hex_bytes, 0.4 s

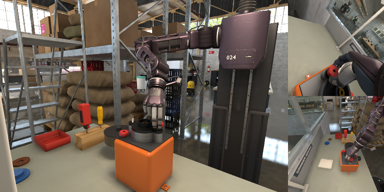R 46 182 488, 0 100 1, -20 1 -98, 25, tips 11 20 104, 20 59 106, 5 57 105, -9 36 47, -18 35 43. Base. Camera 409, 0 18 98, 100 0 0

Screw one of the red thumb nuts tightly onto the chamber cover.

7FF7FD7F37ED7FCCF8B437CF72B8328178A382480286681F800800800800800800800800800
